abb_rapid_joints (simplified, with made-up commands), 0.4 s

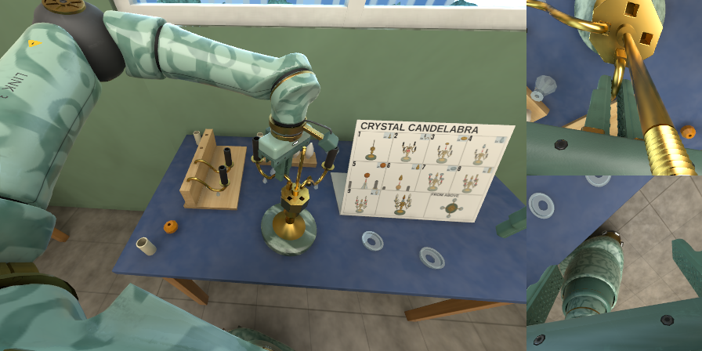R joints 130 71 -112 118 -115 113 -160, 408 -341 280, 0 0 -100, -20 -98 0, 110. L joints 116 27 -109 104 -103 90 -70, 463 98 219, 0 0 -100, -90 43 0, 8. Torso joints 310. Base. Head 21 48. Camera 151 28 564, 63 24 -74, 36 -93 0
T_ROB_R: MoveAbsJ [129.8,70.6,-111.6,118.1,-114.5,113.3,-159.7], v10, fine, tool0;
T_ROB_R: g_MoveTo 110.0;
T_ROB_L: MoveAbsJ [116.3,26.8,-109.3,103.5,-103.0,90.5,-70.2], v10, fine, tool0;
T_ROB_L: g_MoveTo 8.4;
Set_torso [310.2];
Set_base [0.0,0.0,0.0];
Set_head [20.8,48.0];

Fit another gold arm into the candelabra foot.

T_ROB_R: MoveAbsJ [129.9,70.7,-111.6,118.2,-114.5,113.3,-159.7], v10, fine, tool0;
T_ROB_L: MoveAbsJ [113.9,26.6,-110.2,103.7,-104.7,88.2,-68.6], v60, fine, tool0;
T_ROB_L: g_MoveTo 0.4;
Set_base [-0.1,0.1,0.0];
